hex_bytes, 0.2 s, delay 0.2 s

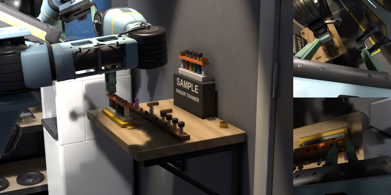R -120 359 1490, 0 100 0, -40 0 92, 22. L -228 183 1614, 14 61 -78, -91 38 14, 110. Camera 443, -1 25 97, 100 2 0

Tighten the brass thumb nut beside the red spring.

7FF80480781980BD40E43800800800800800800000
